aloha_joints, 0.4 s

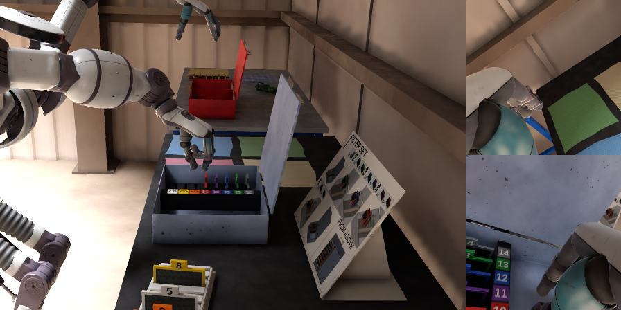R joints 5 121 32 122 -111 63 -94, 712 -356 1010, 9 0 -100, 91 -40 8, 2, tips 22 42 154, 24 74 155, 8 54 93. L joints 21 130 40 103 111 -67 39, 686 307 1282, 0 0 -100, -100 0 0, 119, tips 21 13 152, 30 -130 154, 6 -130 154. Torso joints 306. Base. Camera 745 -1747 1535, 4 94 -34, 100 -3 3
[0.361, 2.277, 0.691, 1.804, 1.933, -1.177, 0.678, 1.00, 0.021, 0.013, 0.152, 0.030, -0.130, 0.154, 0.006, -0.130, 0.154, 0.083, 2.112, 0.561, 2.128, -1.939, 1.101, -1.646, 0.02, 0.022, 0.042, 0.154, 0.024, 0.074, 0.155, 0.008, 0.054, 0.093, 0.306, 0.000, 0.000, 0.000]

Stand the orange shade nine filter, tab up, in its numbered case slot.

[0.362, 2.278, 0.691, 1.804, 1.933, -1.178, 0.678, 1.00, 0.021, 0.013, 0.152, 0.030, -0.130, 0.154, 0.006, -0.130, 0.154, 0.161, 2.016, 0.487, 2.083, -1.958, 1.217, -1.627, 0.01, 0.021, 0.042, 0.154, 0.024, 0.075, 0.155, 0.008, 0.054, 0.093, 0.306, 0.000, 0.000, 0.000]
